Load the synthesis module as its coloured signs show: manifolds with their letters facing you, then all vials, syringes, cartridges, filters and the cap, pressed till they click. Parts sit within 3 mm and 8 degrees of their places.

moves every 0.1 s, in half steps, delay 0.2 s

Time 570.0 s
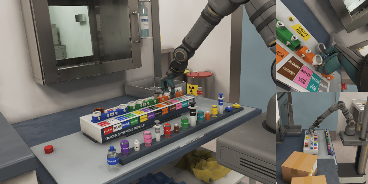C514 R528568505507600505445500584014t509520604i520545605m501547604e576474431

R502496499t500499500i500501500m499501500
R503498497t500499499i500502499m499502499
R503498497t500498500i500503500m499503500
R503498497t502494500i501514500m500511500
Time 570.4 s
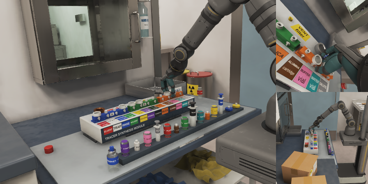C514 R528567505508600504445501584018t509518604i520548605m500549605e577473431

R503498497t503496500i501517500m503514500
R503498497t503500500i499511500m504510500
R502496499i499503500m503504500
R502486499m503500500
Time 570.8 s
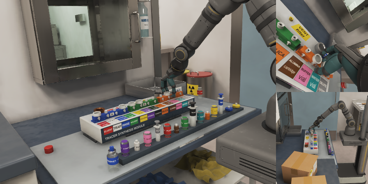C514 R529567505508600504446501584033t511514604i521560605m500559605e577473430

R504472502
R517460514
R534456532498498501500i500501500
R556468555
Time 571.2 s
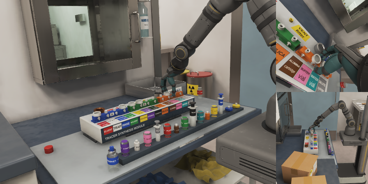C514 R529565504508600504445501584035t512515604i520563605m505563605e578472430

R573484572498496504500
R584496583498494504500
R588500588497494505500
R590498589497494505500
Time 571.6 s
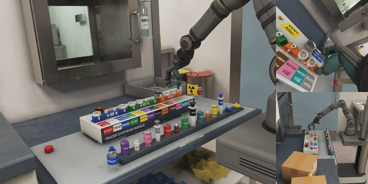C514 R537559512507600504444501583035t512515604i520564605m505563605e586472433

R591500588
R591500588498494504500
R590504587498494504500
R586520585498494504500
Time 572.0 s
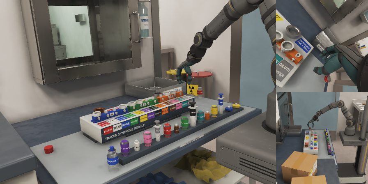C514 R552559527504600502442501581036t512515604i520564605m505563605e597477443

R581536579498496504500
R564546561
R544544544498498501500
R522530523
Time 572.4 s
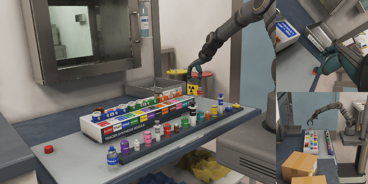C514 R566562542501600500439501579036t512515604i520564605m505563605e606486453

hold
R501504502
hold
hold
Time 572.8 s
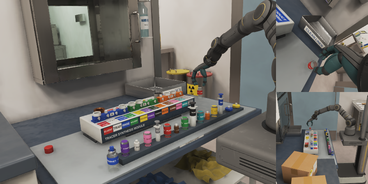C514 R572568548501600499438501578036t512515604i520564605m505563605e609494458

hold
hold
hold
R499500498
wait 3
R499518498
R497538497500500503500
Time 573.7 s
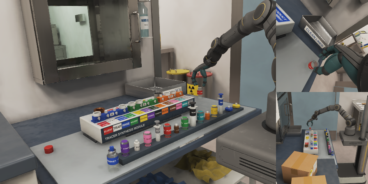C514 R572568547501600500438501579036t512515604i520564605m505563605e608493458

R499550496
R500544500t500502500i500498500m500498500
R500530500t500505500i500495500m500496500
R500516500
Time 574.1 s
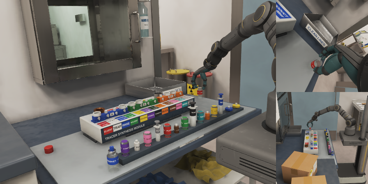C514 R572573547500600499438500579036t512515604i520564605m505563605e609495459

Rt500504500i500496500m500496500
Rt500503500i500496500m500496500
Rt500503500i500496500m500496500
R497496500t500503500i500496500m500496500
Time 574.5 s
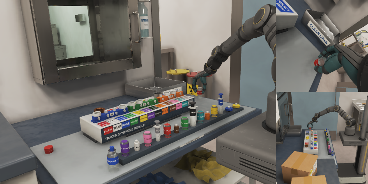C514 R572577547500600499438500579026t513520604i520559605m505559605e610497460

R485484492t500499500i500496500m500501500
R471466480i500495500
R451440466t500503500i499500500m500499500
R435418455t501510498i499499499m500496499
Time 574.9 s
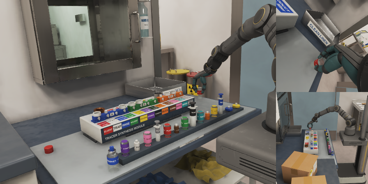C514 R571576547500600499438500579022t513521605i520555605m505556605e609497459

R423408447t501512498i499497499m500494499
R416408442t501511497i500495498m500494498e462436448
R409420437t499500501i501497501m500498501e461444449
R404436434t499498502m500498501
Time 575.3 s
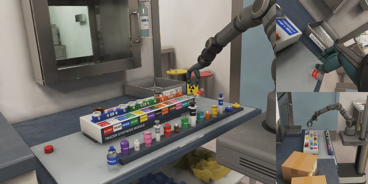C514 R562564540500600500438500579013t513528603i519552605m505554604e604487453

R397462429t499498502i500498501m500498501
R393482427t500502501i500495500m500496501
R389496426t500504500i500494500m500496500
R388498424t500505500i500494500m500495500
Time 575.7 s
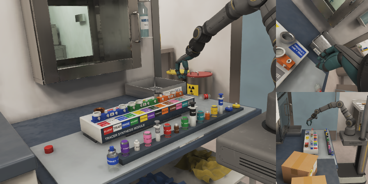C514 R546553528500600500438500579008t513529604i520549606m505550605e597478444

R389500423t500505500m500495500
R389500423t500503500m500499500
R391500424t500506498i499496499m500497499
R389500426t501512495i498494497m500494497
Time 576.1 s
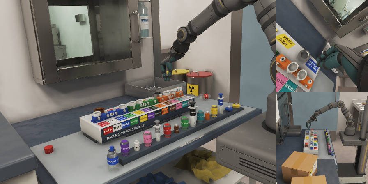C514 R526552515500600500438500579000t513534605i520543606m505545605e587474438

R389498426t502514495i498493497m500493497
R391500424t501505498i499497499m500498499
R391498424t500502500i499498500m500499500
R391500424t500502499
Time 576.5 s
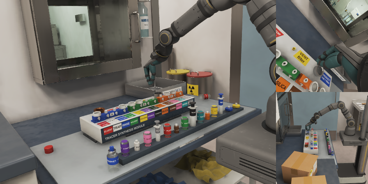C514 R507552502500600500438500579000t513537604i520541605m506542605e577474433

R389498426
R391500424t501503499
R391500424i500499500m499499499
R391500424
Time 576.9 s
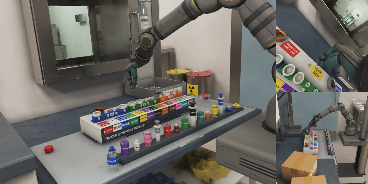C514 R488552488500600500438500579000t512536604i520541605m506543605e567477428

R393500427
R401500431
R420498444m500498499
R444500461
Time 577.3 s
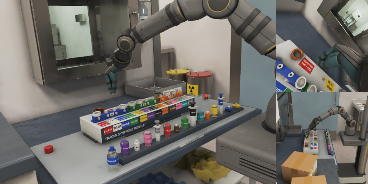C514 R469552475500600500438500579000t513536604i520542606m505543605e556484424

R471506480
R489512493t500504499
R498512501
R501508502
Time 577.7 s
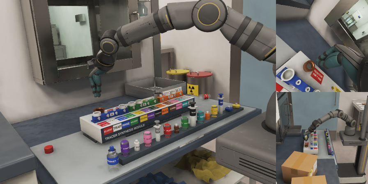C514 R458553467500600500438500579000t513536604i520542606m505543605e549491422

hold
hold
hold
hold
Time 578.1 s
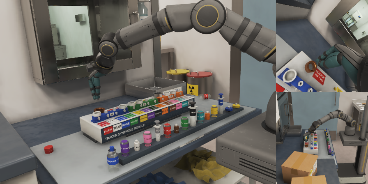C514 R457555467500600500438500579000t512536604i520542606m505543605e548492421

hold
R503498503
R505498503
hold
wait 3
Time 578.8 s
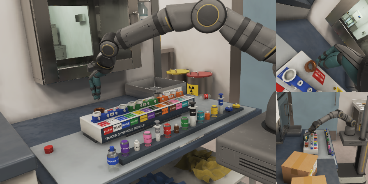C514 R458554467500600500438500579000t512536604i520542606m505543605e549491421

hold
hold
hold
hold
R501498502
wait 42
R515498508498502501500t501502499m500499500
R531498519495504504500t500496501i500505501m501506501
R562498537492506509500t500484501i501515501m501516501
R586500551490508513500t500478500i500519500m500521500e563444523
R608500564490512516500i500519499m500517500
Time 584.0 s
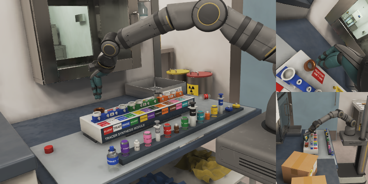C514 R460554468499600499439500579000t513536604i520543606m505544605e550490422

R615500566488512517500t500489499i499512499
R617498569487514519500
R617498569487514519500
R617498569488514517500
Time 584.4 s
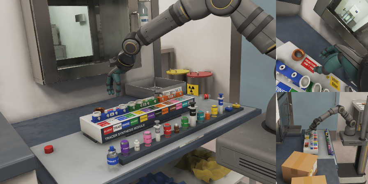C514 R475555477490599493444500583037t513515605i520564606m506565606e562480426

R617500569488512517500
R617500569490512519500
R618500571490514519500
R618502571490514519500
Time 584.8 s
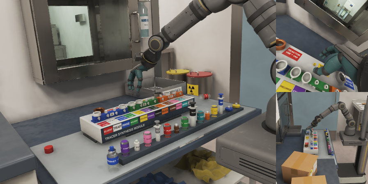C514 R495554489479597487450500587040t512513604i520566605m506566606e575474430

R618502571490514519500
R620502570491514520500
R620500570491514520500
R620500570491514520500
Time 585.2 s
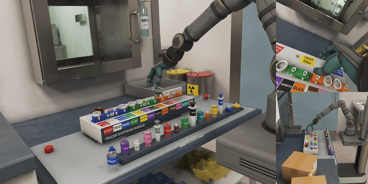C514 R514555501467593484457500590040t512513604i520566605m506566606e591473437

R620500570491512520500
R620500570492512522500
R619500568494514521500
R616502568494514521500e595556515
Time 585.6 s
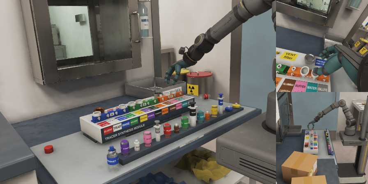C514 R534554512454587482465501594040t512513604i520566605m506566606e609477443

R616504568494514521500e585560512
R616512568494512521500
R615522566494512521500
R607544560495512519500
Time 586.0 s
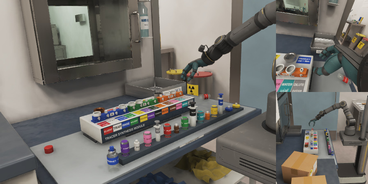C514 R553554524442580483472500596040t512513604i520566605m506566606e626487446

R598566556497512518500
R592584551498512517500
R584590548497510515500
R569578539497508513500
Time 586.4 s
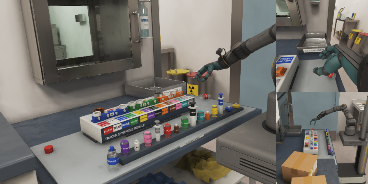C514 R572560535432572485479500598040t512513604i520566605m506566606e637500449

R550560529498506510500
R527536517
R512518508
hold
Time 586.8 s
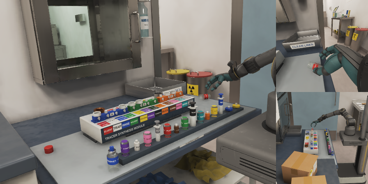C514 R585574543425565487484500599040t512513604i520566605m506566606e641515452

hold
hold
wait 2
R497500500
R496500498
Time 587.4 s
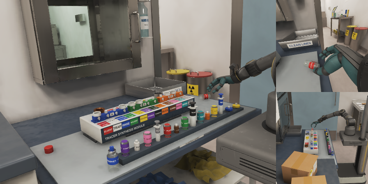C514 R586576544425565488484500599040t512513604i520566605m506566606e641518453

hold
hold
hold
R482514500
R466528497501498502500
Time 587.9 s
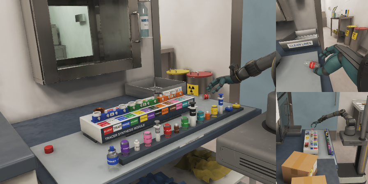C514 R586576544425565488484500599040t512513604i520566605m506566606e641518453

R458536496
R468532496t500503500i500497500m500496500
R479520497t500505500i500495500m500494500
R489512499t500505500i500495500m500494500
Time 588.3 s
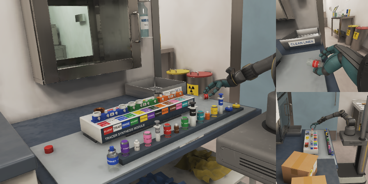C514 R581581543424564487484500599040t512513604i520566605m506566606e640520454

Rt500504500i500495500m500494500
Rt500504500i500495500m500494500
R500498500t500504500i500495500m500494500
Rt500504500i500494500m500494500
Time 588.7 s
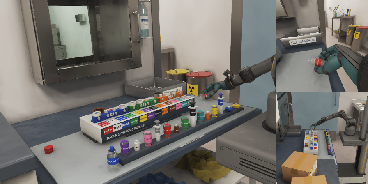C514 R579583543424564487483500599028t513518604i520560605m506558606e639522455

Rt500499500i500494500m500499499
Ri500494500
R500494500t500504499i500499499m500496498
R499488498t501512498i499498499m499493499
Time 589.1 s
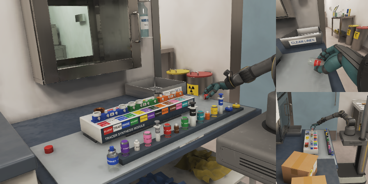C514 R579583543424564488484500599023t512519605i520553606m506555606e639522455

R493476495t502517496i499496498m499492498
R488466492t502518496i499493498m499492497
R488470492m500491496
Rt501516496
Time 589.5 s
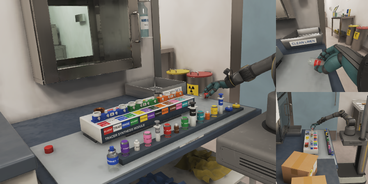C514 R579580542424564488484500599020t513521604i520553605m505553606e640520454

hold
hold
R491482495500496497500
R478462489499494493500
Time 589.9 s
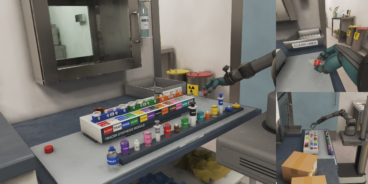C514 R577577541424564488484500599020t513521605i520553605m506553606e640517453

R458430478501490486500
R443406469503486482500
R433392462505484478500
R430394459506482476500
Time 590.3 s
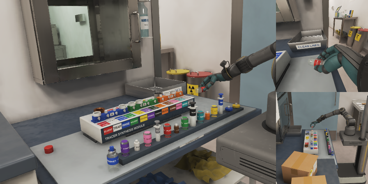C514 R573570539428568485480500598020t513521605i520553605m506553606e638512453

R425416456505480475500
R422444456507480474500
R419470455507480474500
R419486455508480475500
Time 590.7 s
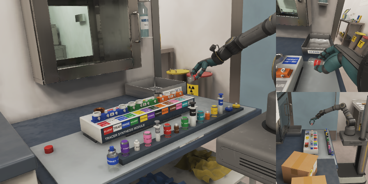C514 R562554532440578481469500595020t513521605i520553605m506553606e630494449

R419494453509478477500
R421498454511480475500
R421498454511480475500
R421498454512480474500
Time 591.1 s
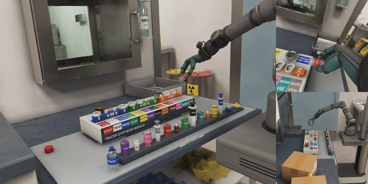C514 R548551524455587479458501591020t513521605i520553605m506553606e620485447

R421498454514480476500
R421498454514480476500
R421498451514480476500t500516496m499490496
R421498451515480477500
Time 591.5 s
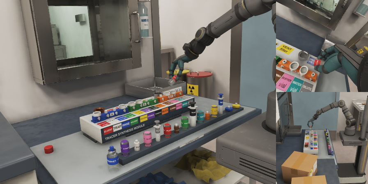C514 R535552516472594481448501585020t513521605i520553605m506553606e609479445

R421498451515480477500
R422498453516480479500
R419498453516480479500e442494483
R421498451517480480500
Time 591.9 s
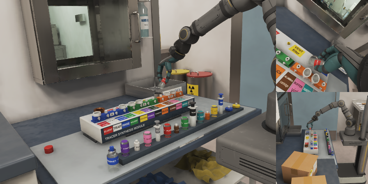C514 R522552507487598487438502578020t513521605i520553605m505553606e597475441

R421498451517480480500
R424498452519480479500
R422498453520480481500
R424500452520482481500
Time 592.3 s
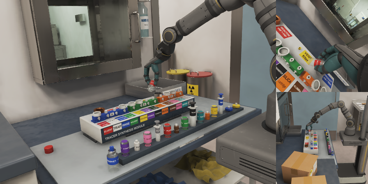C514 R509551499500600497429502571020t513521605i520553605m505553606e587474438

R421500451520480483500
R422500450522480482500
R422500450522480482500
R422500450523480484500
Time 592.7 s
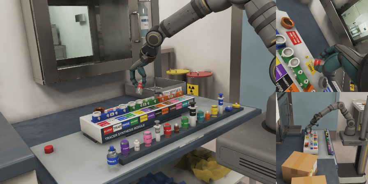C514 R496551491511599510422502562020t513521605i520553605m505553606e577476434

R425500450521480485500
R424500452523480486500
R425500450523480486500
R424500452524480485500
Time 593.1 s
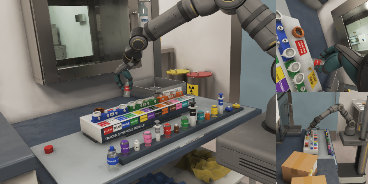C514 R483551483519595525415503553020t513521605i520553605m505553606e567479431

R425500450524480488500
R426500452524480488500
R428502451525480490500t499516495i499494498m500490495
R432502455524482491500
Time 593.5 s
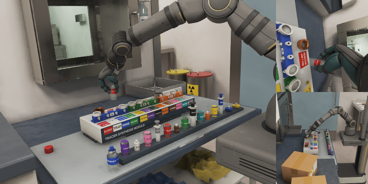C514 R470551474522589540410504543020t513521605i520553605m505553606e558484427

R444504463521486493500
R461506475515490496500
R481512487e486520499
R495516497e494512505
